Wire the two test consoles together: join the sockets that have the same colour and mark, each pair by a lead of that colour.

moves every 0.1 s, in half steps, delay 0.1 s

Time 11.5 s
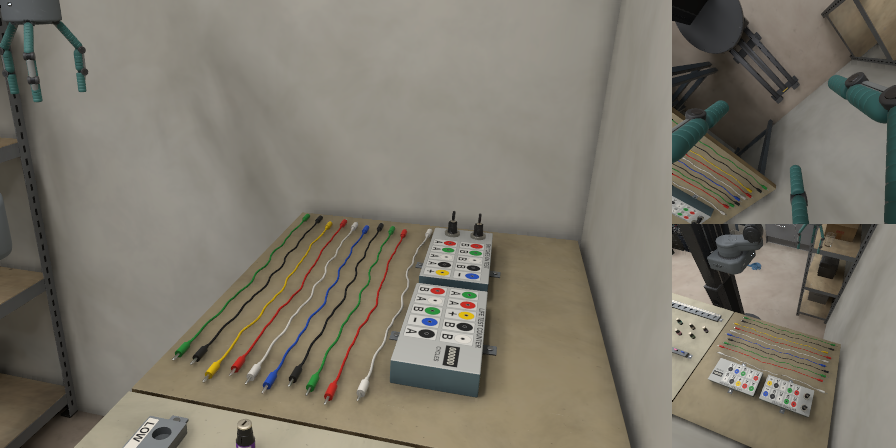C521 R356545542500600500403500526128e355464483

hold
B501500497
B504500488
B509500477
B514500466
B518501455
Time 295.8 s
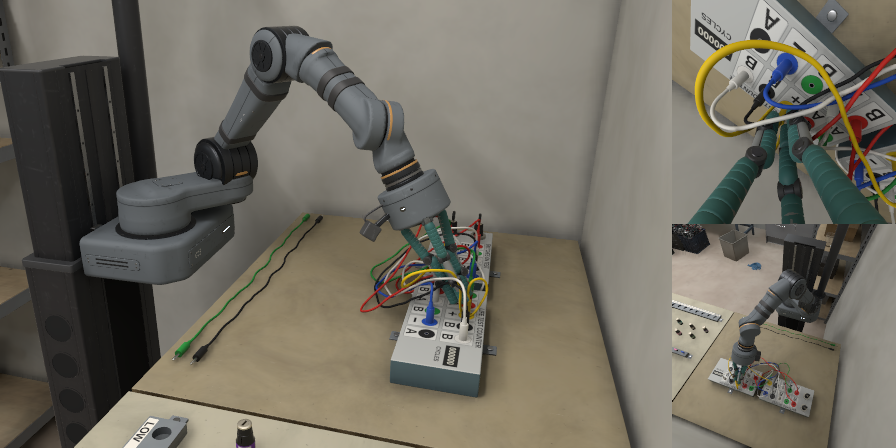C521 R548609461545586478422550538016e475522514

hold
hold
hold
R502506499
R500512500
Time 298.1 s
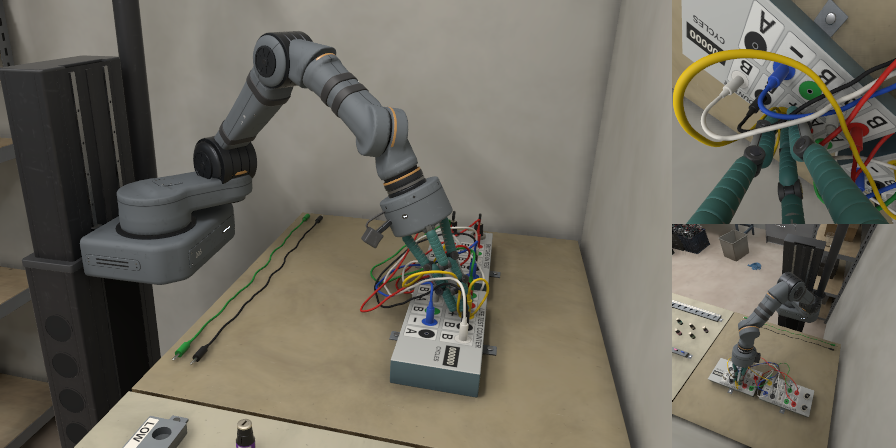C521 R548612461544587479421549538015e476524514

hold
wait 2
R500488500
R500484500
hold
hold
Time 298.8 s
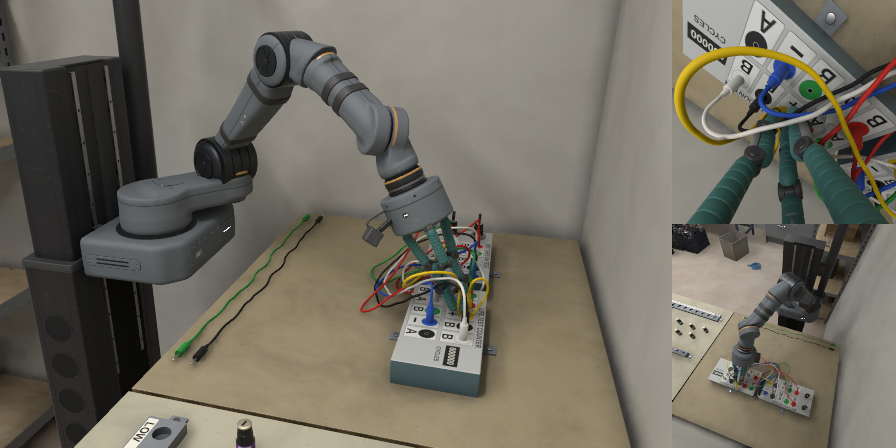C521 R548612461543588479421548538015e476524514

hold
hold
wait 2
R499502503
R499506503
R498510501
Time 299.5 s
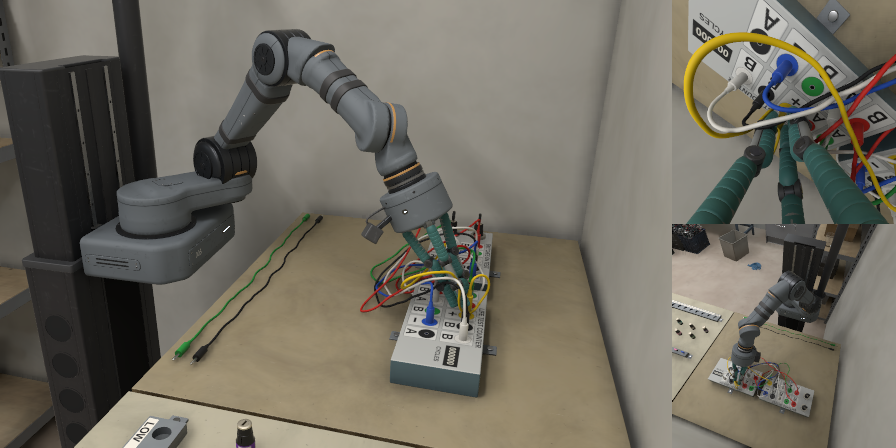C521 R548610461545587478422550538015e475523514

R498514501501500502510
hold
hold
hold
hold
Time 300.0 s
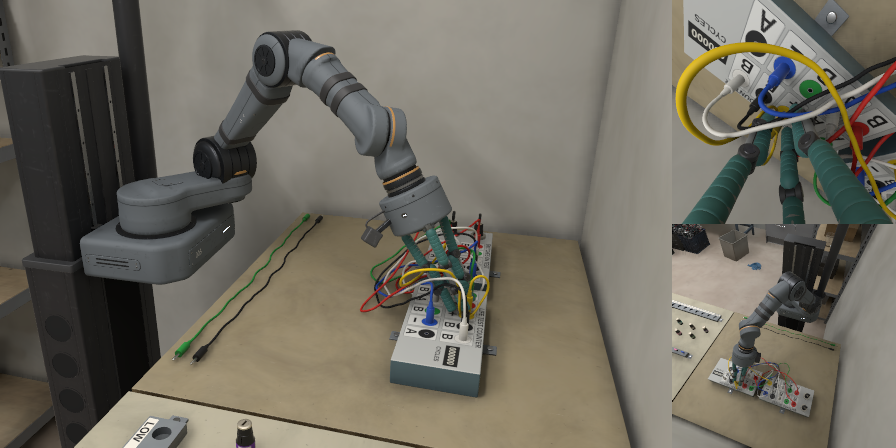C521 R548611461545587478422550537024e476524514

R500492500
R500484500
R500478500
R500478500
hold
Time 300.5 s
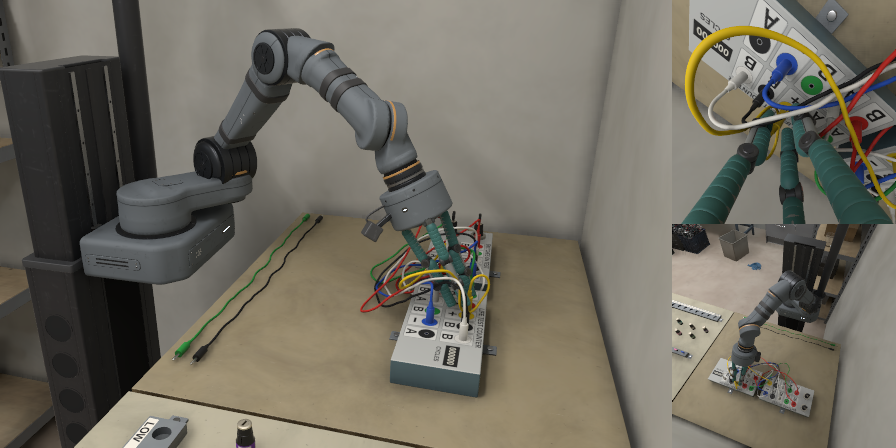C521 R548609461544587478422549538025e475523515

R500496500
hold
hold
hold
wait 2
R500500500501500497500
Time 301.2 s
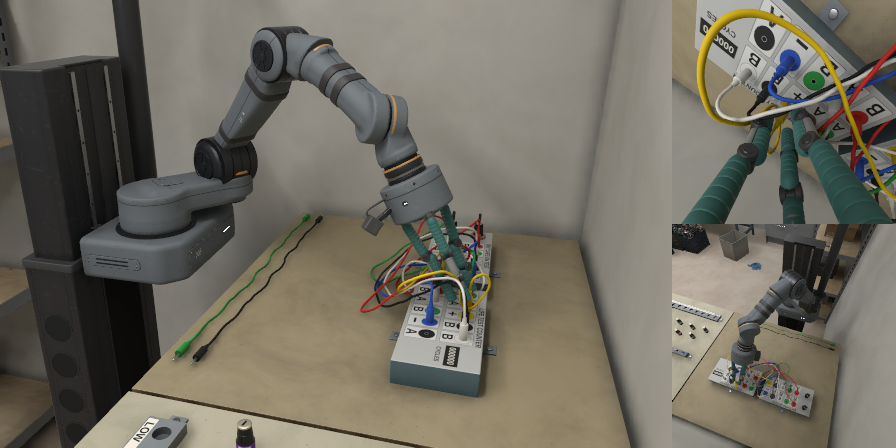C521 R548607461544587478422549538025e475522515

R501498497
hold
hold
hold
R500506500500500500489
R503510501498500501475
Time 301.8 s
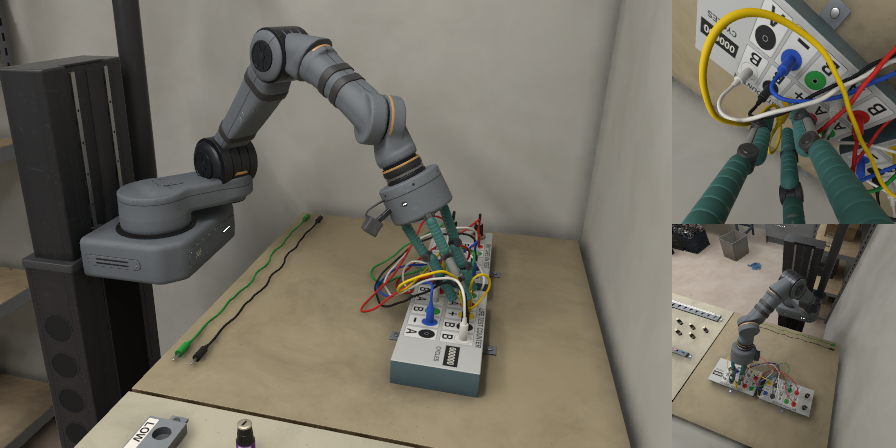C521 R548607461545587479422550538025e474522515

R503508501
R503504501
hold
hold
hold
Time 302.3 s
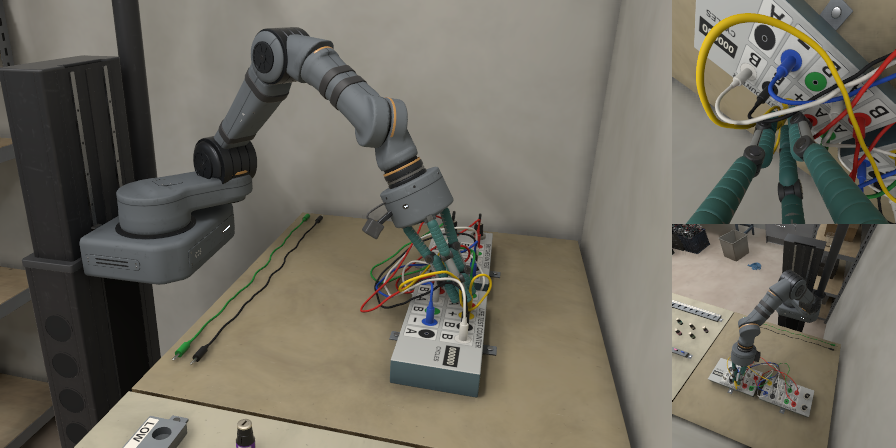C521 R549608461545586478422550537015e475522515

hold
hold
R500504500
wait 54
R500512500
R500518500
R498526501
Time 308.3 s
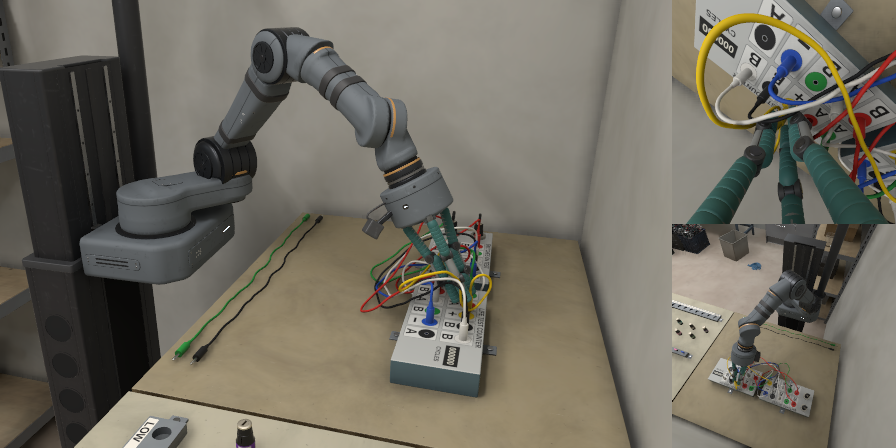C521 R549608461545586478422551537015e475523515

R498530501
R499534503
R501536502
hold
hold
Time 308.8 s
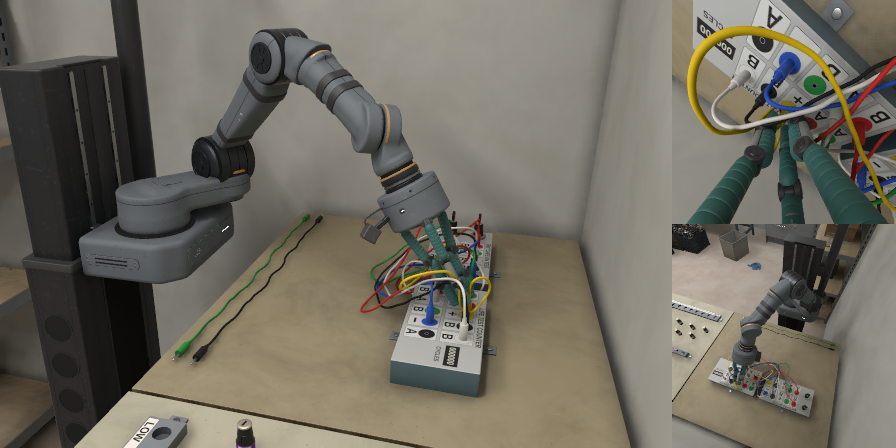C521 R548609461547585476423553536015e475523515

R501522502
R501514502
R501508502
R501502502
hold
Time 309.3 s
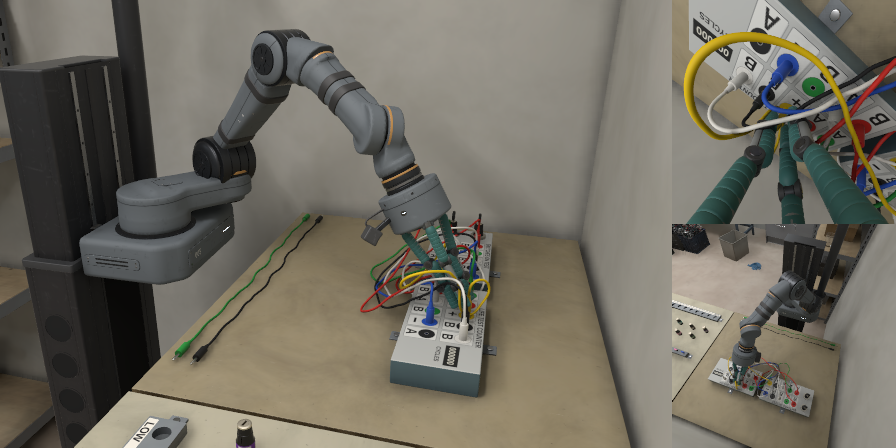C521 R548610461546586477422551537014e475523514

hold
hold
hold
hold
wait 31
R500502500503500501510
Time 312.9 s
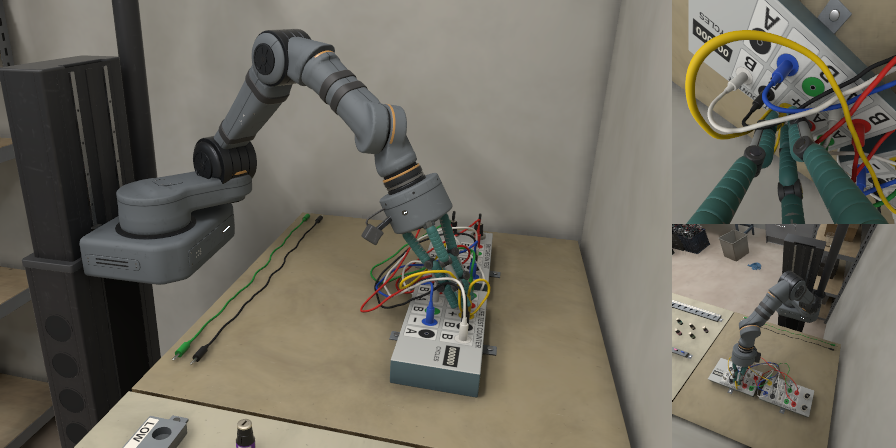C521 R548610461545586478422550537014e475523514

R500502500503500501508
R502500499500500500500
hold
R498496501
R495488503
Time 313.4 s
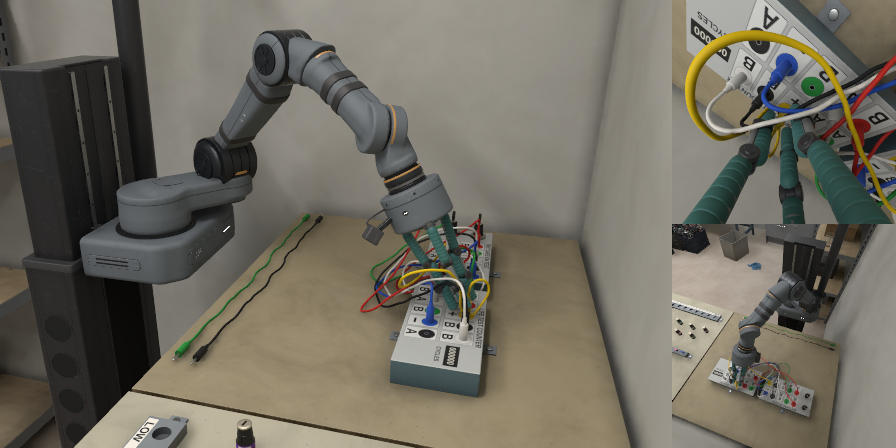C521 R549610461545587478422550537022e476523514

R489474504
R482456509
R477440509500500500492
R476430510
R480424510
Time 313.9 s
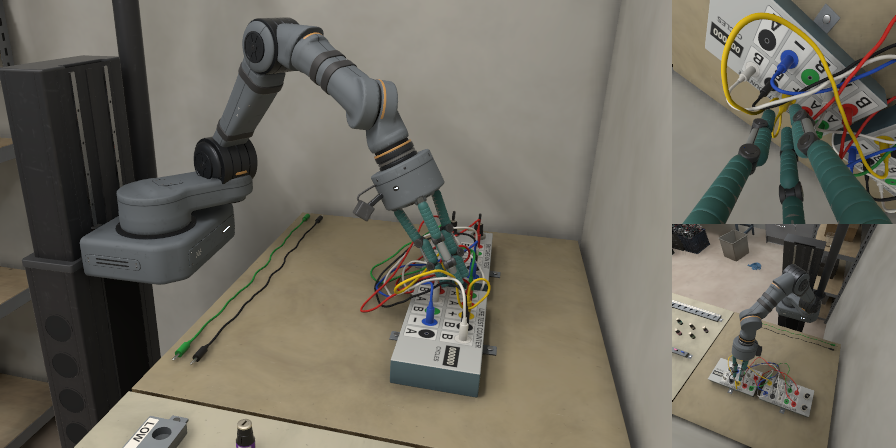C521 R544599463545586478422550537021e471519518

R485424509
R489432504
R492450502
R497470502
R499486503
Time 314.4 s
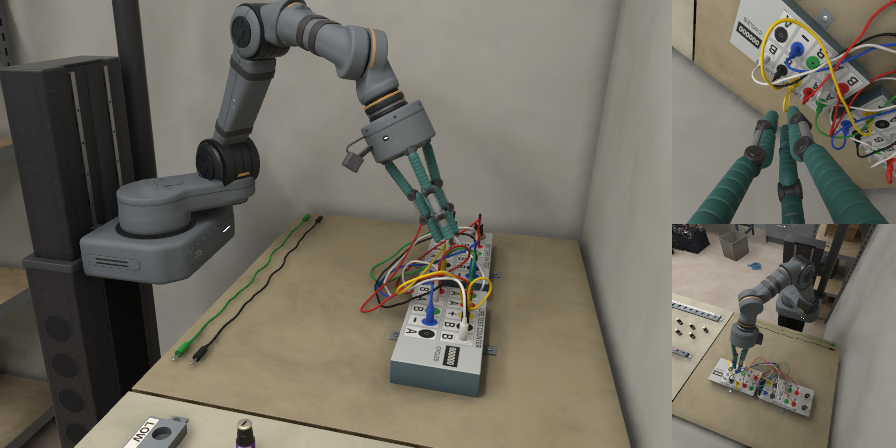C521 R541582465545587478422550537015e465513522

hold
hold
R495502510505504501500
R486502527512508504500
R474502553520514509500
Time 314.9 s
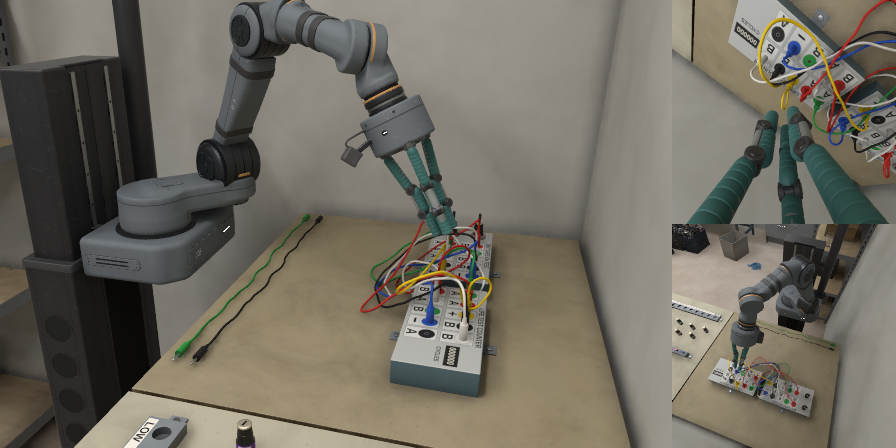C521 R540581467544588480422548540015e465512522

R462502576530520515500
R453504593538526517500
R447506602542530519500
R445506607543530521500
R445504607545530520500
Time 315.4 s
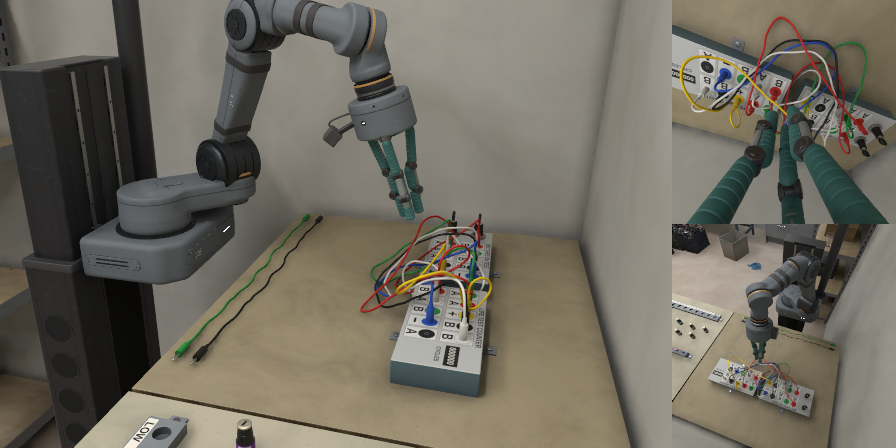C521 R528582489529596500430521568015e462510527

R445508607545530520500
R446512605545528520500
R447518606545528520500
R446524605545530520500
R448528604545528520500
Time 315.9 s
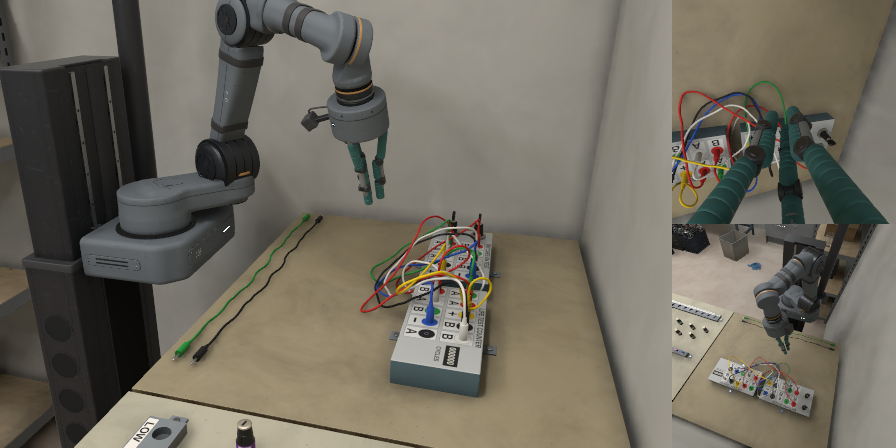C521 R513585518517593532452479585015e457508532

R449534601543528521500e488506512
R449542598542528519500
R449546598541526518500
R452550592539526519500
R453554589537526520500
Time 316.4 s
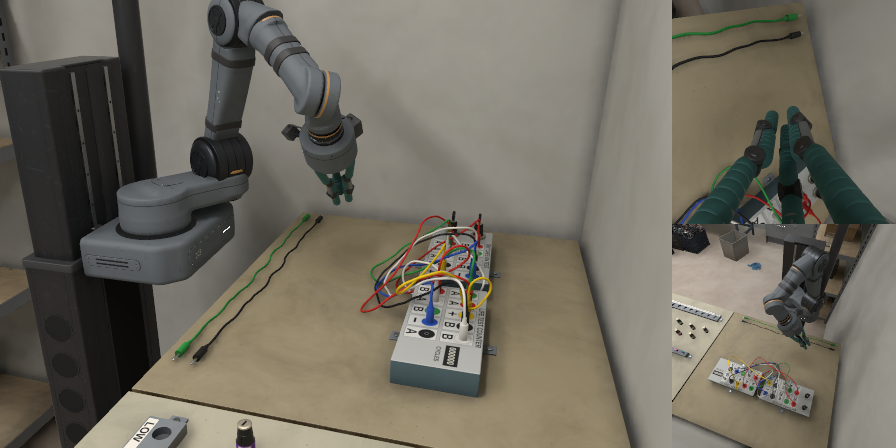C521 R500596545515577562481440578015e453509535

R453556589536524518500
R452556587535524516500e509526472
R457552580533522515500e504540472
R461546570527520514500e503548470
R472534550520514509500e496536481
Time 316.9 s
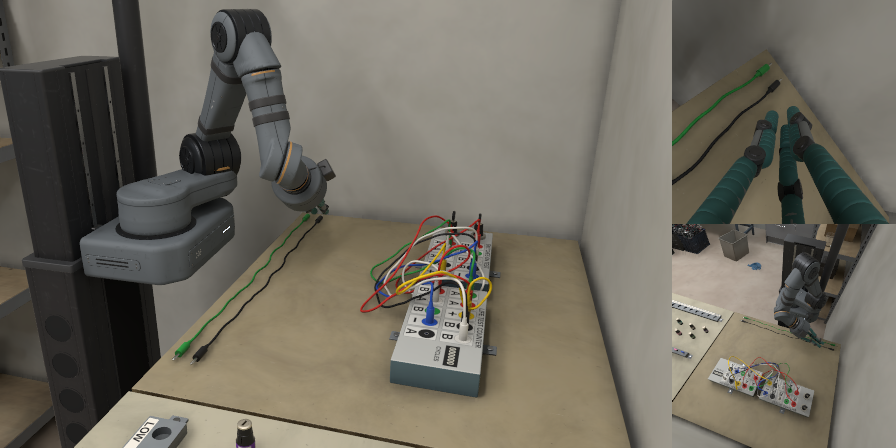C521 R487611568521555581507416554015e455515528

R482520529510508505500e497526490
R492508514505504504500e496510500
hold
hold
hold
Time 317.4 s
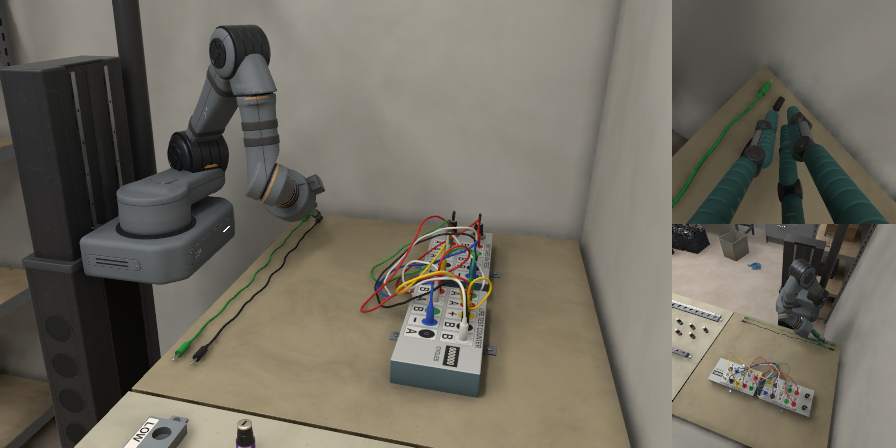C521 R484614574524549584514413547015e455522525

R502508508
R504516519499498498500
R506526534497498499500
R508532540
R505528532
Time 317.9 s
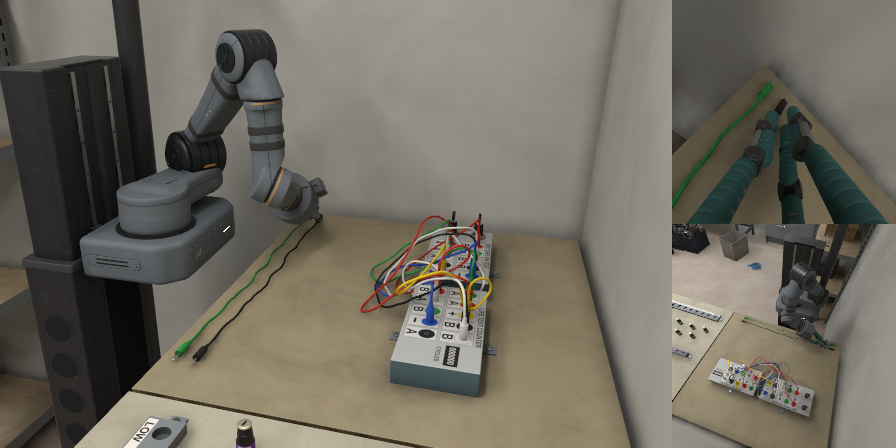C521 R485619579523550584513413548015e457524526

R504520519
R504512514
R505506513
R503504510
R501508506500498500486
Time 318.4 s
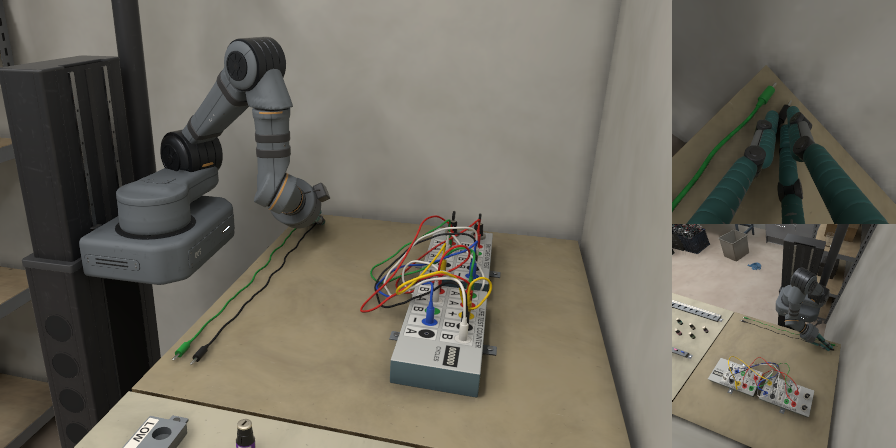C521 R486622584523550583514413548014e461527528

R501508506
hold
hold
hold
hold
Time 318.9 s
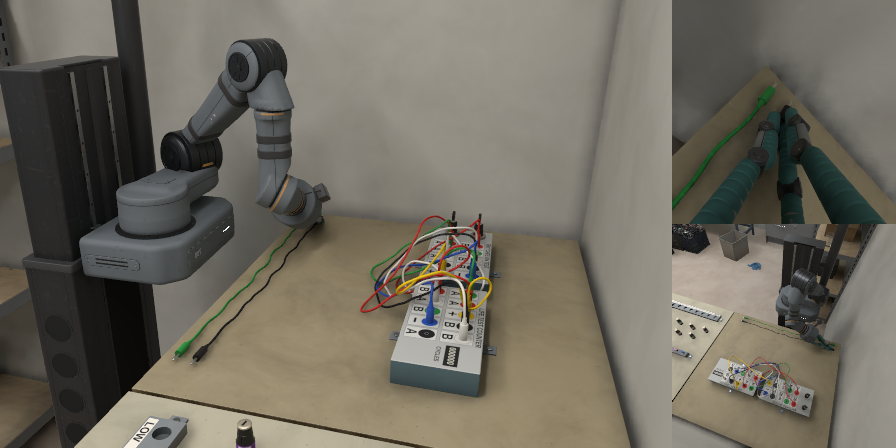C521 R486623584523550584513413548009e462528528

hold
hold
hold
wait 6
R502492503493498497500
R502474503490492495500
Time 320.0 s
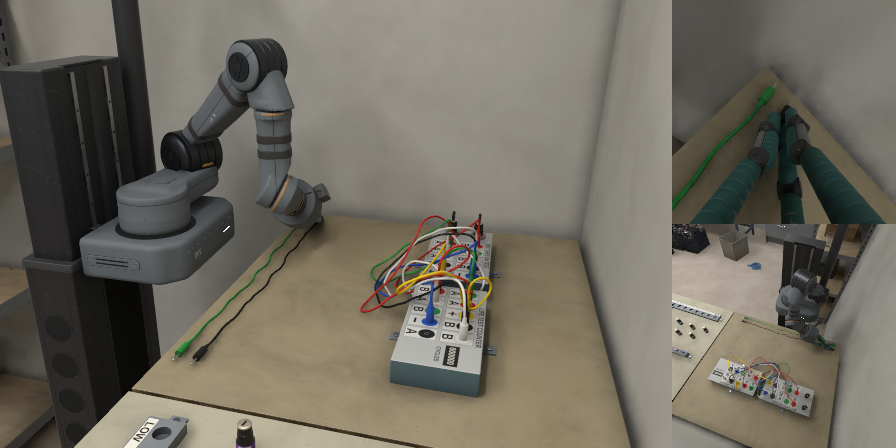C521 R486623584523550584513413548008e462528528

R501444502482484490500e440440564
R504418495474478483500
R511408484466472478500
R523412472463470478500
R539426456463468478500
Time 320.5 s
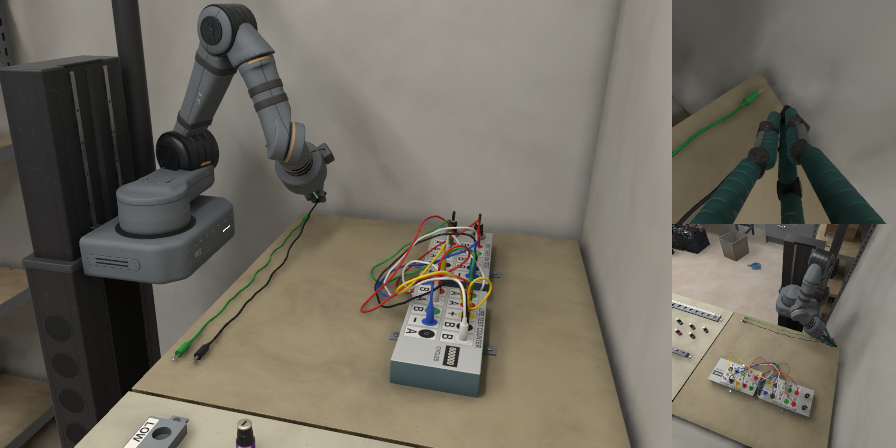C521 R488607583517565574494425566009e444512546

R548440441463466478500
R559456427463468478500
R567470418463470478500
R572476410462468476500
R573480407462468476500
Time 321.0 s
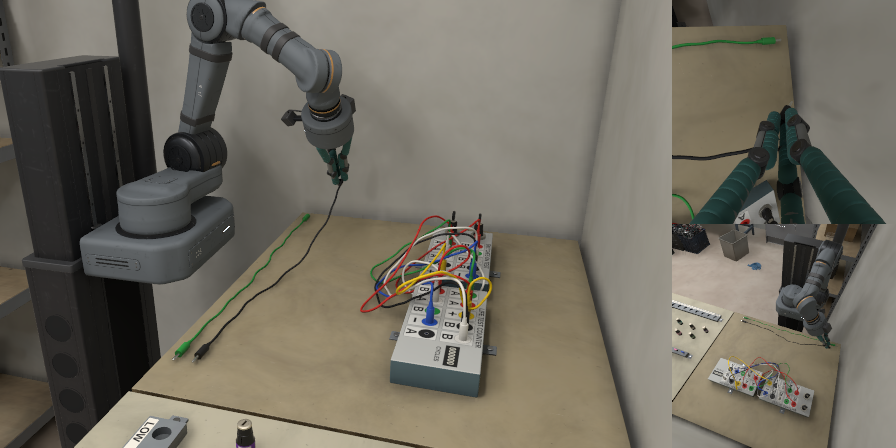C521 R501591567513585552458457580009e441508551

R573480407462470476500
R574480409462472476500
R574480409461470477500
R571482408461470477500
R573480407462470476500
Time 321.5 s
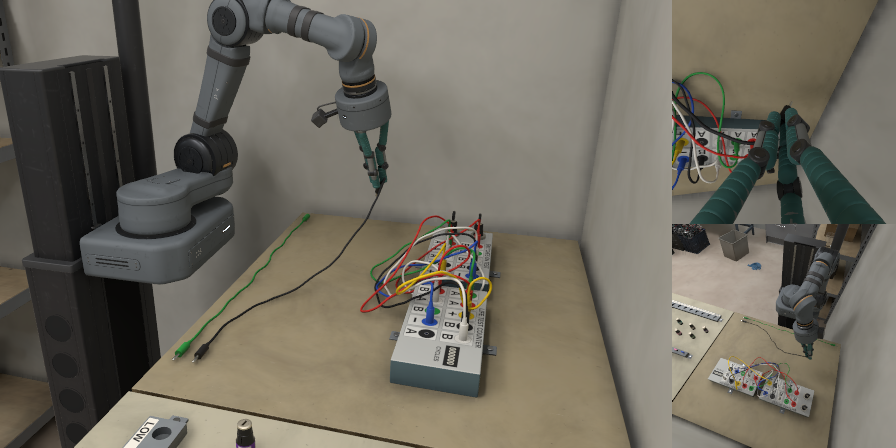C521 R521586542521595524430497571008e452510547

R573480407462470476500
R573482407462470476500e521512485
R570488411462470476500e518516487
R560504425462472476500
R546520440466474478500
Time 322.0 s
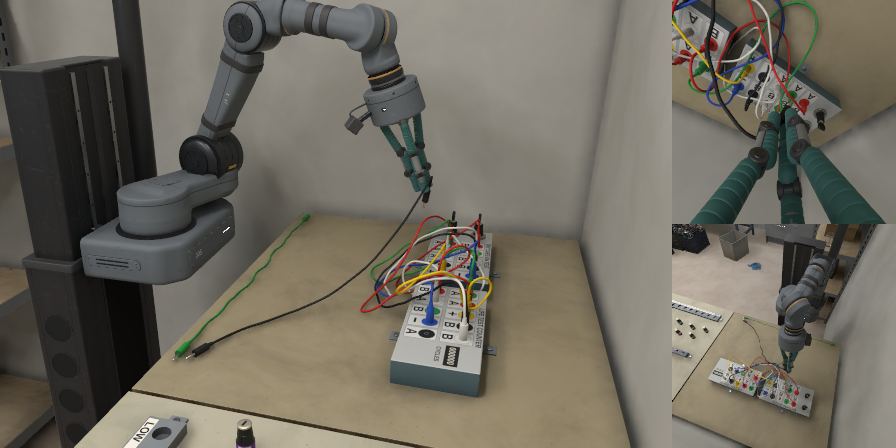C521 R541581517537593500416534543008e460513542

R526528466475482485500
R510528485485490490500
R501520497
R498508501499498498500
hold
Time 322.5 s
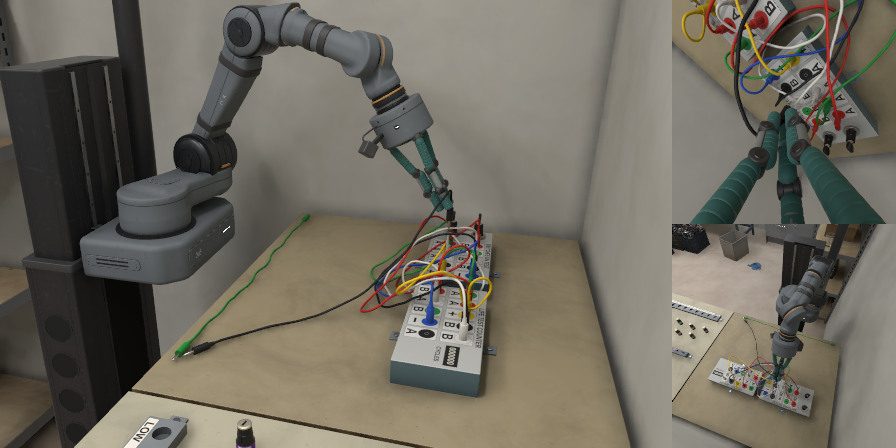C521 R548587508550586488417551522008e459514542

R498502501
hold
hold
hold
hold
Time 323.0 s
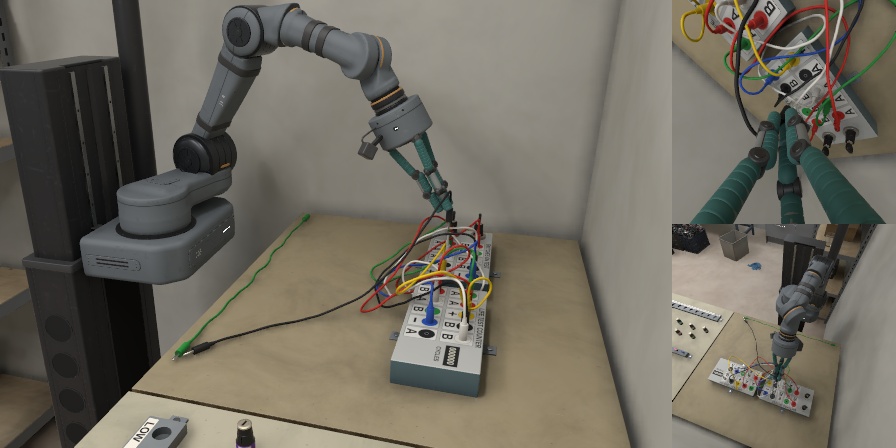C521 R547587508550586489417551521008e458514542

hold
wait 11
R492506491497500499500
R485516483496500500500
R485538486496500500500
R489560490
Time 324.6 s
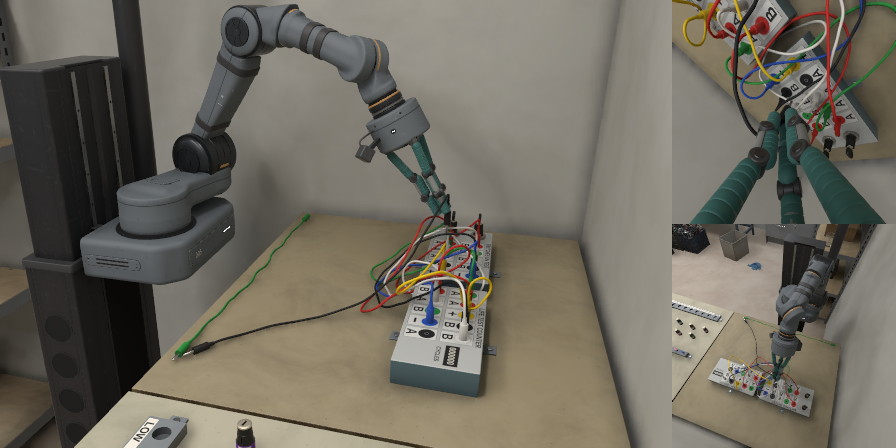C521 R546589507550586488417551520008e457514542

R497556495
R499538498
R498516501
R498504501
R500500500
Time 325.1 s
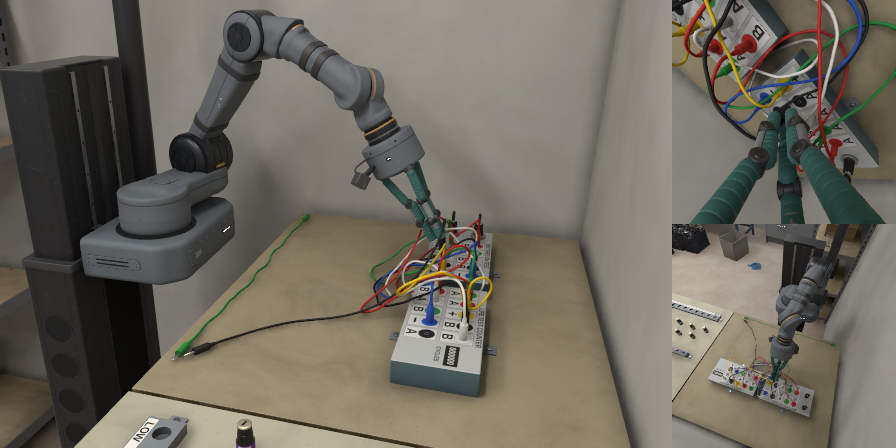C521 R544600505550586487417551520008e459516541

hold
hold
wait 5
R500502500
R500512500
R500522500
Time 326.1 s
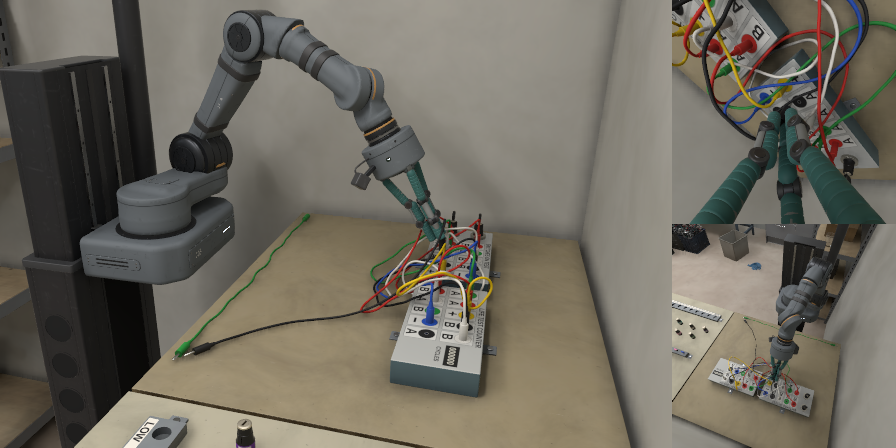C521 R544601505550586486417551520008e459516541

R506520506499500498500
R510512513
R511506514
R510504513
R507506508
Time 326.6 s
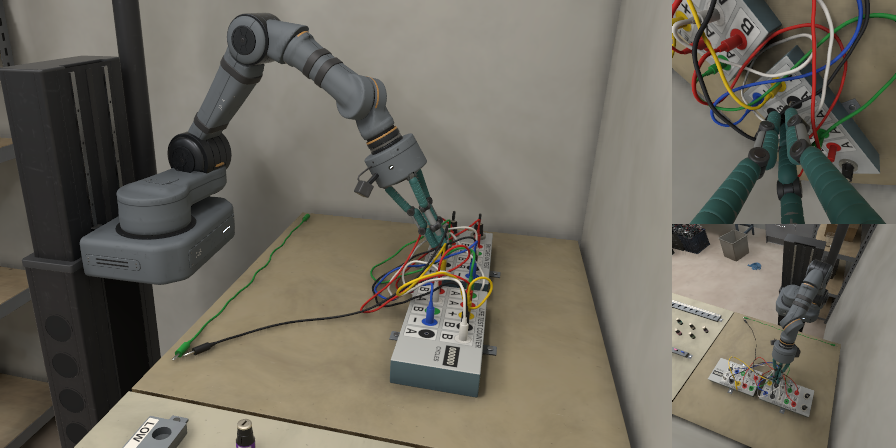C521 R546604508550585486417552520008e461517541

R501508502
R500510500
R500512500
hold
hold
